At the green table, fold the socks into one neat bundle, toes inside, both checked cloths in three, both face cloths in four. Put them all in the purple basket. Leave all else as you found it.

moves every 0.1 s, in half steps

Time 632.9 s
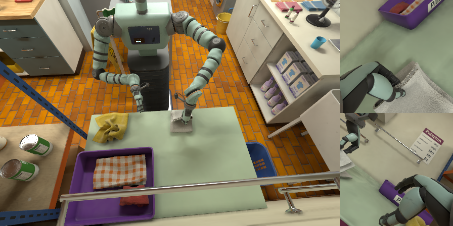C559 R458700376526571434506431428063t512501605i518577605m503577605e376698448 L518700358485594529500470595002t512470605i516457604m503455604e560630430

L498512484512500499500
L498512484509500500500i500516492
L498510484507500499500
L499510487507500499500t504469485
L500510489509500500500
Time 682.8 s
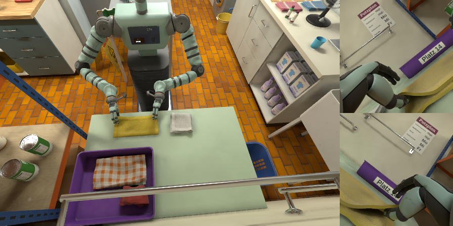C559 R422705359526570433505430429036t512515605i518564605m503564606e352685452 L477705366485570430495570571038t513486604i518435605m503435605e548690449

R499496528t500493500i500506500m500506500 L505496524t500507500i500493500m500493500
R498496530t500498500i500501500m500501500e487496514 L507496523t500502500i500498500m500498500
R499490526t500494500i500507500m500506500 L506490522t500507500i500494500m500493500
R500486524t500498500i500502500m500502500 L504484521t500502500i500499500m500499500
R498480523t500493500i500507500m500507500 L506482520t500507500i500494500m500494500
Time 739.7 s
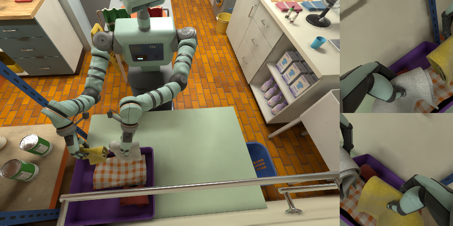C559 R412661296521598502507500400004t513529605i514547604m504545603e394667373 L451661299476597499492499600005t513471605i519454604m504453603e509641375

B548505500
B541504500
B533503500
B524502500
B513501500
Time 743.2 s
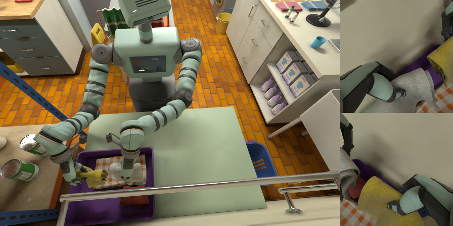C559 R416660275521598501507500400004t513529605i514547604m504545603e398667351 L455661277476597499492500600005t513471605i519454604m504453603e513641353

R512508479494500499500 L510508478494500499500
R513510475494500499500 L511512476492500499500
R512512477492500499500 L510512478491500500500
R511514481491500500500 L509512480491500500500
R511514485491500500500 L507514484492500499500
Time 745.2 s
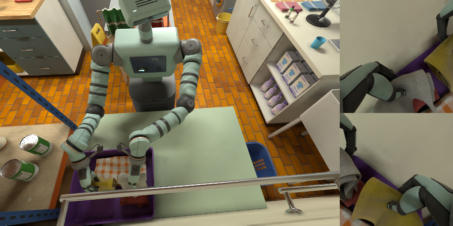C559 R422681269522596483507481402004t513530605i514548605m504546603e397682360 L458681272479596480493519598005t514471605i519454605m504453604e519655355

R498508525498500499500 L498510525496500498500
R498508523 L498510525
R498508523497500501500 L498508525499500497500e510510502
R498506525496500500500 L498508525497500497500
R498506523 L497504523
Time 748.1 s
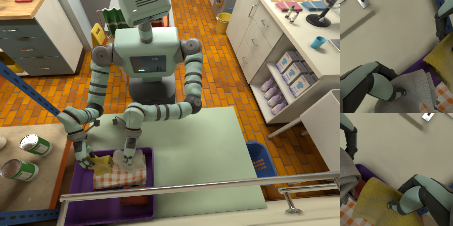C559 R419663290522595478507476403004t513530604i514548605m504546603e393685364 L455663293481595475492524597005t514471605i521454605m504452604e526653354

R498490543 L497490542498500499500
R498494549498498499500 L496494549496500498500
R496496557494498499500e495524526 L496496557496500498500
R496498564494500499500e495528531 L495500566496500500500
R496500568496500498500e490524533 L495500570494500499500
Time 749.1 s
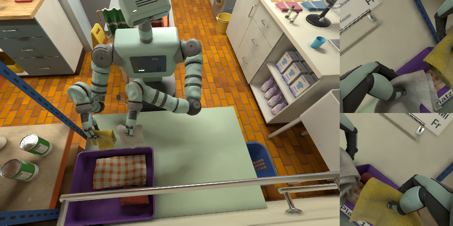C559 R417664320523593471507469405004t513530604i514548605m504546604e388696379 L453664323481593468492531595005t514471605i521454605m504452605e528661356

R499524541 L497524540e504498500
R499528537 L499528537m500509496e504506502
R500530530e475516546 L500530530
R499518517e468504532 L498518519
R499506506e486500511 L499506508
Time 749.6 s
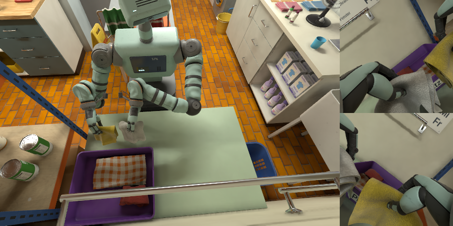C559 R416670327523593471507469405004t513530604i514548605m504546604e384701390 L452670330481593468492531595005t514471605i521454605m504452605e528663357

hold
hold
hold
hold
hold
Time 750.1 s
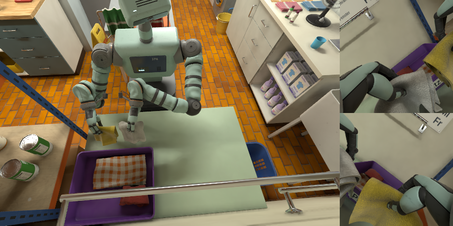C559 R416671327523593472507469405004t513530604i514548605m504546604e384701391 L452671330482593468492531595005t514471605i521454605m504452605e528663357

hold
hold
hold
L501498503
hold
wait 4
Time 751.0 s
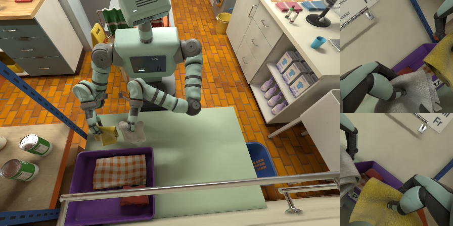C559 R416671327523593472507469405004t513530604i514548605m504546604e384701391 L452670330482593468492531595005t514471605i521454605m504452605e528663357

R501510498504500500500 L502510496504500500500
R501520494508500501500 L501520492508500501500
R501522487508500501500 L503522488508500501500
R502520486511500500500 L504520486508502501500
R503518484511500500500 L503518484511500500500
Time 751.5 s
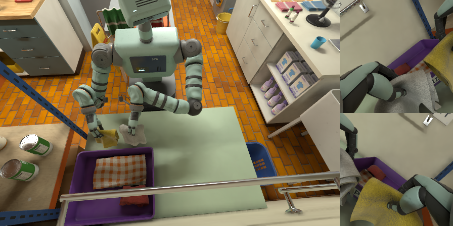C559 R417675325522595479507477403004t513530604i514548605m504546604e384701390 L452675327481595475493524597005t514471605i521454605m504452605e530664358

R504516482511500500500 L504516482511500500500
R503512479509500500500 L503512479510500502500
R502508475508500501500e509492480 L502508475508500501500
R502506470508500501500e511490474 L504506471508500501500
R504506467508500501500 L504506467508500501500
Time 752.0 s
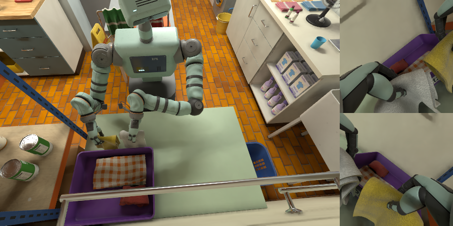C559 R417679318522597488508486401004t513530605i514548605m504546603e385699385 L453679320480597484492515599005t514471605i520454605m504453604e531663357

R505506463508500501500 L504506462508500501500
R504504462508500501500 L504506462508500501500
R503506464508502501500 L505506465508500501500
R505506465508502501500 L505506465508500501500
R504506467509500500500 L504506467510500502500
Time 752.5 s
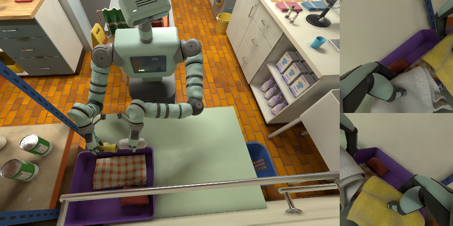C559 R418681307521598496507495400004t513530605i514548605m504546603e387694377 L454681310480598493492506600005t514471605i520454604m504453604e530661356

R503508469509500500500e515486476 L503508469510500502500
R503510469508500501500 L503510469509500500500
R505510469508500501500 L505510469509500500500
R504510471511500500500 L505510469510500502500
R503510473508500501500 L503510473508500501500
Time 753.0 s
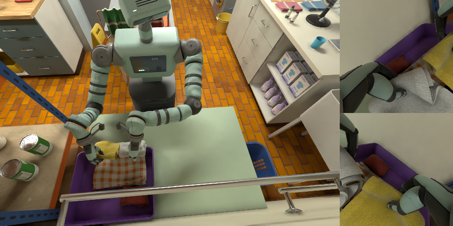C559 R419685298521598506508505400004t513530605i514547605m504546603e390690370 L454685301479598503492495600005t514471605i520455604m504453604e527658355

R501506483504500502500 L503506484504500502500
hold
R501496503500502500500
hold
hold
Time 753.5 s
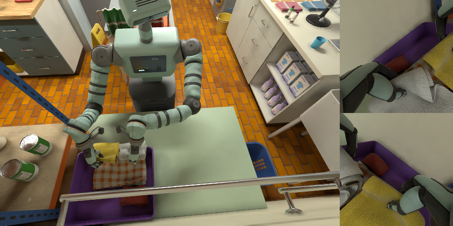C559 R419685296520598508507507400004t513530605i514547605m504546603e391688369 L455685298478598505492494599005t514471605i520455604m504453604e526658355

R501500503
hold
hold
R502502496504500500500 L502500496506500501500
R502506490506500501500 L502504490511500500500
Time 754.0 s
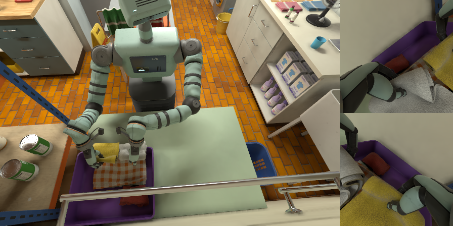C559 R419686295520597510507509401004t513530605i514547605m504546603e391688368 L455686298478597508492490599005t514471605i520455604m504453604e526657355

R501508487506500501500 L503504488511500500500
R501510487506500501500 L503504488511500500500i496515493
R501508487506500501500 L501504487511500500500
R501506487506500501500 L502504486510500502500
R503508488506500501500 L504502486510500502500
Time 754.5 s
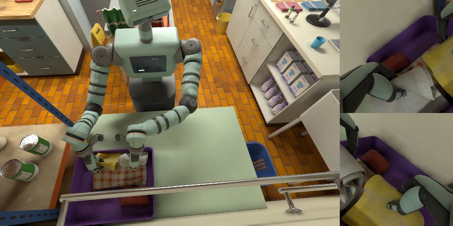C559 R419689291520597516507515401004t513529605i514547604m504546603e392685365 L455688293478596518492480598005t513471605i519455604m504453604e521654355

R502508490506500501500 L502502490511500500500
L502502495t503469485
R500498500
hold
hold
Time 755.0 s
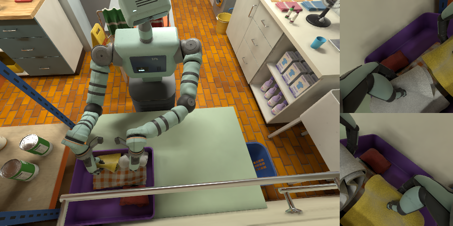C559 R419690290520596519507517402004t513529605i514547604m504546603e393684364 L455688292478595522492476597005t513471605i519455604m504453604e519653355

hold
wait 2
R502508495502500501500 L502506495
R501516487504500502500 L501516487
R500518485504500500500 L500518485
R502518486504500500500 L502518486
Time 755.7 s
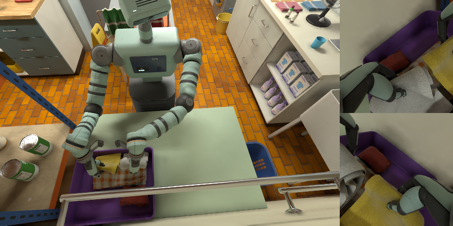C559 R419693287519596521507520402004t513529605i514547604m504546603e394683362 L455691290478595522492476597005t513471605i519455604m504453604e517653355

R503516488504500502500 L501518487
R502516490504500502500 L502516490
R501514492504500500500 L501516492
R501514492 L501516492
R501514492502500501500 L501514494
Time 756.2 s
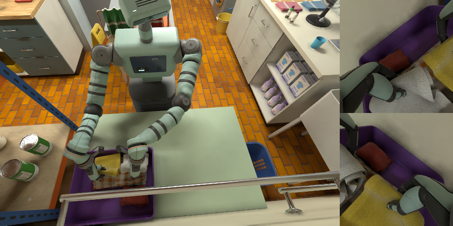C559 R419697284519595525508523403004t513529605i514547604m504546603e395681361 L456696286478595522492476597005t513471605i519455604m504453604e513652356

R501514494504500502500 L501514494
R500512496504500500500 L501514494
R500510496 L502514496
R502510496502500501500 L501514498
R501510498504500502500 L501512498
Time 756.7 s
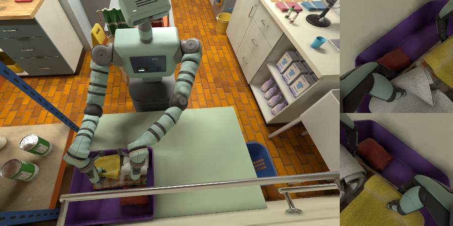C559 R419701282519594528508527404004t513529605i514547604m504546603e396680359 L455701284478595522492476597005t513471605i519455604m504453604e509652356

L502506501
hold
R501500503
hold
hold
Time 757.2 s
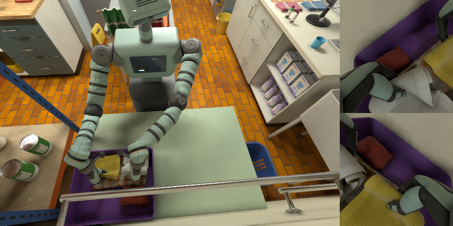C559 R419702281519594528508527404004t513529605i514547604m504546603e396680359 L455702284478595522492476597005t513471605i519455604m504453604e509652357

hold
hold
R503498499498500499500t503528487i503484493m500494498 L503498499496500500500t503470486m500507497
R502498496494500499500t502519493i503489496m500498500 L502498496493500501500t501480492i498508497m500504499
R502498495494500499500t500505498i503499499m500504501 L502498496491500500500t500495498i498498500m500497501
R501498494494500499500t500499500i503502501m500505502 L502496496492500499500t499500499i499496501
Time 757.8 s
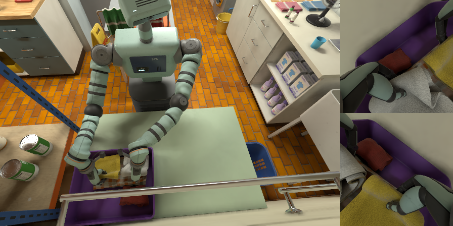C559 R420702280519595525508524403008t514528605i516549605m504548604e396680360 L456702282478596516492482598008t513472605i518452605m504451605e511653356

R500496496494500499500t499494499i502508500m499509501 L502496495492500499500t499505499i499491500m500492500
R502496496494500499500t499497500i502504501m499505501 L502498496491500500500t500501499i499496500m499497500
R502498495494500499500t499493499i502509500m500508500 L502498496491500500500t500506499i499491499m499492500
R502498495494500499500t499497500i501503500m500502500 L503498497489500500500t500503500i500497500m500497500
R502498496493500501500t500493500i500506500m500506500 L502496496490500498500t500508500i500493500m500493500
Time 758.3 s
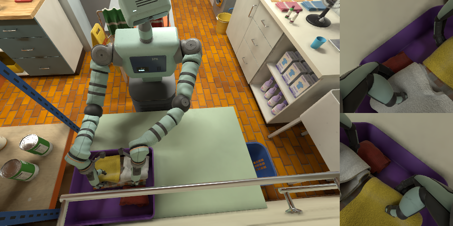C559 R420702278519596519508518402023t513521604i519558606m503557605e395680360 L456701280479597508492490599023t513478604i517442605m503443605e513655356

R502496496494500499500t500498500i499501500m500502500 L502496496492500499500t500503500i500498500m500497500
R502496496494500499500t500494500i499506500m500507500 L502496496493500501500t500507500i500494500m500493500
R502496496494502499500t500499500i499501500m500501500 L502496496494500499500t500502500i500498500m500498500
R502498496494500499500t500494500i500506500m500506500 L502496496494500499500t500507500i500494500m500494500
R502498496494500499500t500498500i500501500m500501500 L502496496494500499500t500503500i500498500m500498500
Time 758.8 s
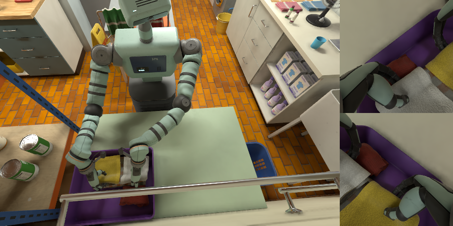C559 R420702276520597513508512401035t513516604i518563606m503564606e395681361 L456700278479598502492497600037t513485604i517436605m503436605e514655356

R499496497496500500500t500493500i500507500m500507500 L502496496494500499500t500507500i500493500m500494500
R499494497496500500500t500498500i500501500m500501500 L501494498494500499500t500502500i500498500m500498500
R502496496494500499500t500494500i500506500m500506500 L501494498494500499500t500507500i500493500m500493500
R502496496494500499500t500498500i500501500m500501500 L502496496494500499500t500502500i500498500m500498500
R502494496496500500500t500493500i500507500m500506500 L502496496493500501500t500507500i500493500m500493500
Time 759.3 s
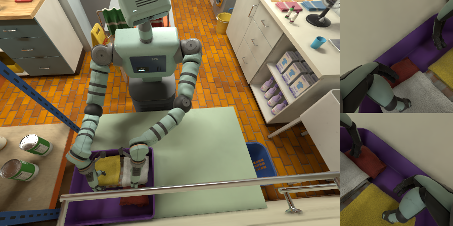C559 R420701274520598509508507401046t512510604i518569606m503569606e395682361 L456699277480598496492503600049t512491604i518430605m503430605e515656356

R502494496496500500500t500498500i500502500m500502500 L503494499493500501500t500502500i500499500m500499500
R502494496494500499500t500493500i500507500m500507500 L503494499494500499500t500507500i500494500m500494500
R501494498494500499500t500493500i500506500m500507500 L503494497i500495500m500495500
L500496500497500501500
hold
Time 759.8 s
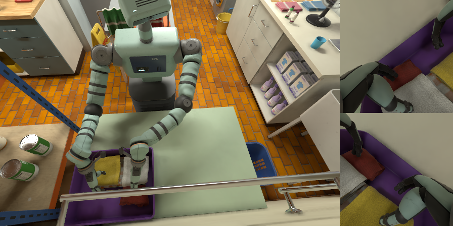C559 R420700273520598505508503400063t512502605i518577606m503577606e394682361 L456698276479597492492507599063t512498604i518423605m503423605e516656356

L501498503498500499500
hold
hold
hold
R500480504496500498500t500498500i500503500m500502500 L502482505t500503500i500498500m500498500e509490495
R501462507492500499500t500496500i500504500m500504500 L501466507496500500500t500502500e517486492
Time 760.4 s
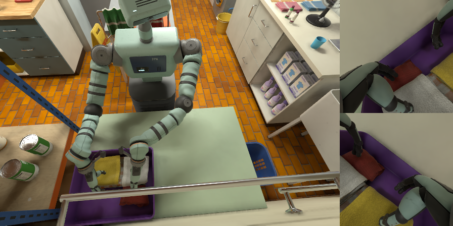C559 R420698273521598504508502400065t512500605i518578606m503578606e394682362 L456697276480597491492508599065t512499604i518422605m503422605e517655356

R501456512491500500500i500504500m500504500 L501462512t500504500i500496500m500496500
R501456513491500500500t501497500i500503500m500503500 L502462514496500500500t500502500i500498500m500498500
R500458515492500499500t501497500i500503500m500504500 L503464517496500500500t501505500i500495500m500495500
R499462517492500499500t500497500i500503500 L505464518496500498500t501502500i500498500m500498500
R499462522489500500500t500497500i500503500m500503500 L506464522495502498500t500504500i500496500m500496500
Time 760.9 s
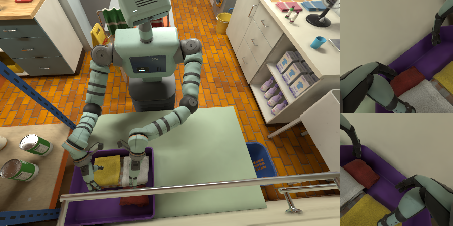C559 R420687276521598495508494400077t513495605i518585606m503584606e392683363 L457687279480597486492512599076t513505604i518416605m503417605e523654354

R500462524489500500500t500497499i500502499m500503499 L508464527494502499500t500502500i500498500
R500464530492500499500e498512510 L511464533494500499500t500503500i500498500m501496500
R499464537492500499500t500498499i500503499m500503499 L514466537494500499500i500499500
R500464539490500498500t500499500m501502500 L518466539496500500500t500502500i500498500m500497500
R499466541489500500500 L521466542496500500500t500502499i500498499
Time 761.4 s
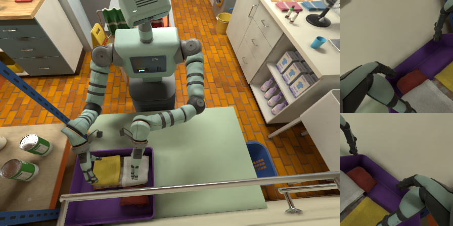C559 R420676284522596485507483402081t513491604i518588604m503588605e390686366 L460677288480596480493519598081t513508604i518413605m504413606e532655354

R499470541491500500500t500498500i500501500m500502501 L520468544494500499500i500498499m500498500
R499470541492500499500 L523470543494500499500
R500472539492498499500m500501500 L528474541495500498500e535498505
R501474538494498499500 L530474540495500498500e537496505
R501474538494500499500 L534476541494500499500
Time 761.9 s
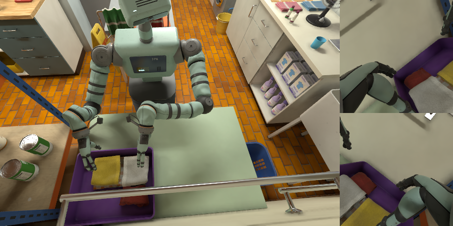C559 R419668295523595477507475404081t513490603i518589604m503590605e387689371 L467668299481595473493526596081t513510603i518411604m504411606e542656356

R501476538492500499500 L540478542494500499500
R500478539494500499500 L545478542494500499500
R500478539494500499500e496506509 L549478543494500499500
R500480539492500499500e498508510 L553480543494500499500
R501482538494500499500e495506511 L552484541495500498500
